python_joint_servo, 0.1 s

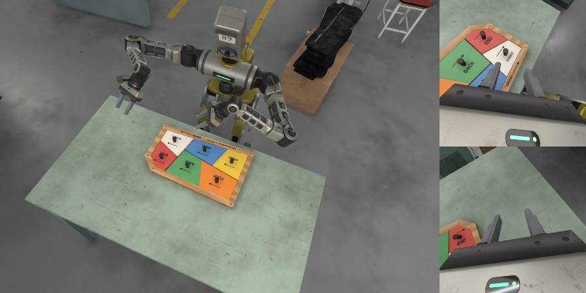R joints 95 81 -77 126 -120 82 62, 467 -374 168, 71 -23 -67, -31 -95 0, 50. L joints 78 37 -59 126 -98 68 18, 378 -16 163, 26 -70 -67, -94 -35 -1, 50. Torso joints 287. Base. Camera 1137 324 1293, -51 -15 -85, -38 92 7
right.servo_j([1.664, 1.417, -1.335, 2.195, -2.103, 1.425, 1.077])
right.gripper.move(0.050)
left.servo_j([1.369, 0.654, -1.034, 2.206, -1.712, 1.195, 0.309])
left.gripper.move(0.050)
torso.move(0.287)
base.move(0.000, 0.000, 0.000)

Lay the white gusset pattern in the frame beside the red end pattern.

left.servo_j([1.390, 0.679, -1.014, 2.260, -1.708, 1.222, 0.387])
